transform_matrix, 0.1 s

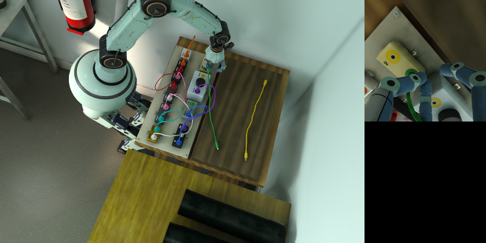R 389 178 865, 1 1 -100, 32 -95 -1, 16, tips 0 -6 146, 29 17 146, -6 4 145. Base. Camera 440 -784 2196, -7 43 -90, 95 31 8
matrix: 0.947 0.322 0.005 0.389 0.322 -0.947 0.009 0.178 0.008 -0.007 -1.000 0.865; gripper: 0.016; thumb: 0.000 -0.006 0.146; index: 0.029 0.017 0.146; middle: -0.006 0.004 0.145
base: 0.000 0.000 0.000

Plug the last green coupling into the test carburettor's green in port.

matrix: 0.979 0.205 0.019 0.407 0.205 -0.979 -0.006 0.161 0.018 0.010 -1.000 0.902; gripper: 0.001; thumb: 0.000 -0.004 0.145; middle: -0.002 0.001 0.143
